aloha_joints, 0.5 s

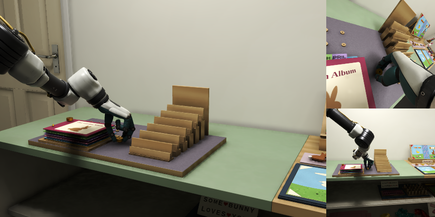R joints -27 51 89 9 -49 84, 286 -598 39, 0 0 -100, 51 -86 0, 16, tips 15 31 124, 24 61 125, 7 63 125, -9 40 59, -21 40 53. Torso joints 432. Base. Camera -793 -989 400, 95 21 -23, 21 -98 -1
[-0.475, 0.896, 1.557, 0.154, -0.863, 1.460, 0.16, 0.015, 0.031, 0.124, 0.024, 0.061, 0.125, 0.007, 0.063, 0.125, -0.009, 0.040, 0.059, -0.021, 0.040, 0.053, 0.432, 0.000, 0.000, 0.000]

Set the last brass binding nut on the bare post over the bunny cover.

[-0.596, 1.107, 1.572, 0.354, -0.554, 1.202, 0.01, 0.016, 0.042, 0.121, 0.023, 0.055, 0.123, 0.006, 0.059, 0.123, -0.010, 0.041, 0.056, -0.021, 0.041, 0.052, 0.432, 0.000, 0.000, 0.000]
